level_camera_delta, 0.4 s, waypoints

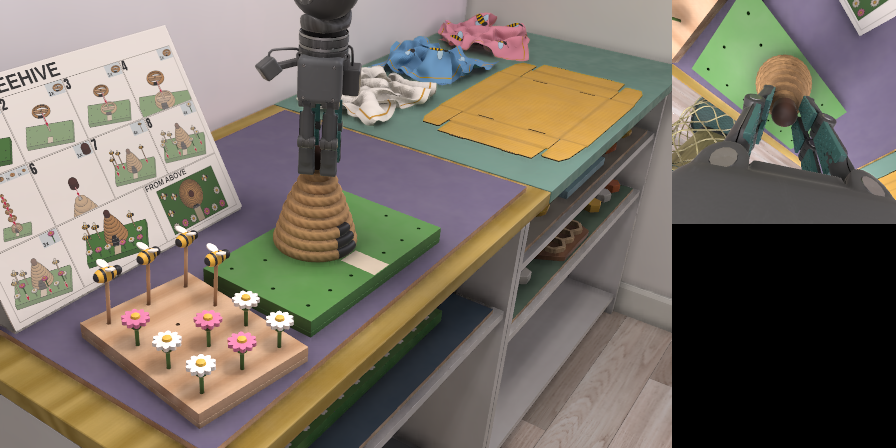R 1 482 1049, 1 100 0, 12 0 99, 35. Camera 1414, 2 49 87, 100 -5 0

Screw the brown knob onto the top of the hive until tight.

R500493499499487500499
